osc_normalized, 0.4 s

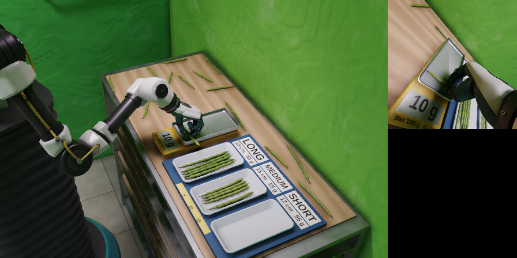R 452 -392 63, -6 -15 -99, 93 -36 0, 10, tips 15 34 124, 24 60 126, 6 59 126, -9 40 66, -22 39 59. Base. Camera -278 -1133 966, 54 54 -65, 70 -71 0

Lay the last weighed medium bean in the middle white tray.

[-0.003, -0.003, 0.006, 0.001, 0.000, 0.007, 1.00, 0.001, 0.015, 0.001, -0.001, -0.018, 0.000, 0.001, -0.020, -0.005, 0.000, 0.000, 0.000, 0.000, 0.000, 0.000, 0.000, 0.000, 0.000]
